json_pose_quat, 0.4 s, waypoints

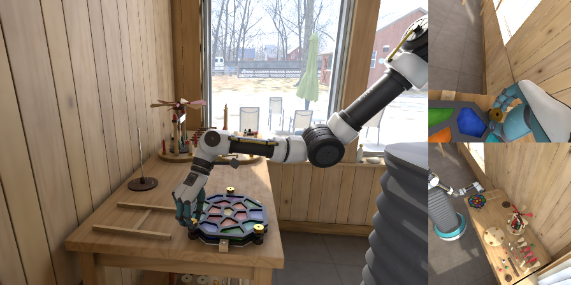R 548 -300 56, 0 0 -100, 70 71 0, 21, tips 15 26 124, 24 62 126, 6 62 125, -10 43 56, -22 42 51. Base. Camera 578 369 489, -13 -95 -29, -99 14 0
{"arm": {"position": [0.548, -0.300, 0.056], "rotation": [0.001, -0.380, -0.925, 0.002], "gripper": 0.021, "thumb": [0.015, 0.026, 0.124], "index": [0.024, 0.062, 0.126], "middle": [0.006, 0.062, 0.125], "ring": [-0.010, 0.043, 0.056], "little": [-0.022, 0.042, 0.051]}, "base": [0.000, 0.000, 0.000]}

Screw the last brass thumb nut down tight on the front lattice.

{"arm": {"position": [0.548, -0.299, 0.056], "rotation": [-0.002, -0.567, -0.824, 0.000], "gripper": 0.006, "thumb": [0.017, 0.038, 0.121], "index": [0.023, 0.055, 0.124], "middle": [0.006, 0.059, 0.124], "little": [-0.021, 0.041, 0.051]}}
